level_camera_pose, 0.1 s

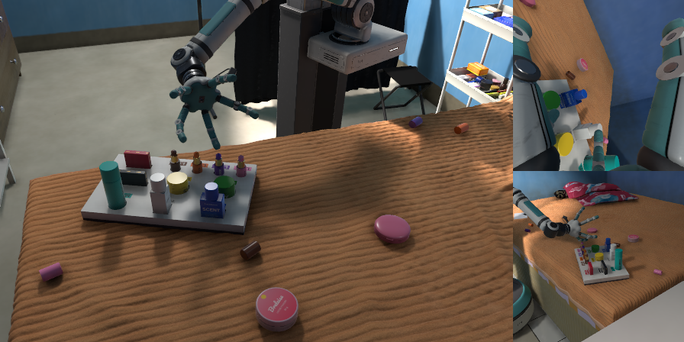R -105 542 940, 33 19 -92, -92 -16 -36, 158, tips 0 -119 127, 112 -36 129, 69 95 129, -47 64 147, -76 -25 147. Base. Camera 1398, 0 59 81, 100 -1 0
R474635485533519408408484464158t500500500i500500500m500500500r500500500l500500500 B500500500

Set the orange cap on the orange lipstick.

R489634481543524413417473451158t500499499
